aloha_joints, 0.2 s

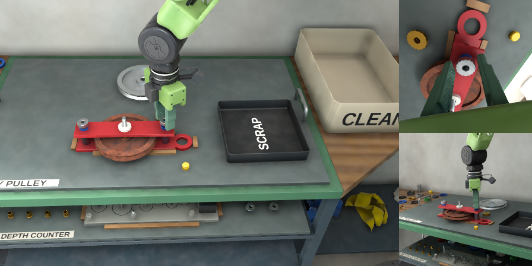R joints -4 46 101 0 33 130, 874 54 84, 0 0 -100, -80 60 0, 36. Torso joints 658. Camera 567 758 775, 21 -70 -68, -94 -33 4
[-0.065, 0.797, 1.769, 0.005, 0.573, 2.271, 0.34, 0.658]

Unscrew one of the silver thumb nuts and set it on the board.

[-0.065, 0.797, 1.770, 0.003, 0.572, 2.630, 0.34, 0.658]
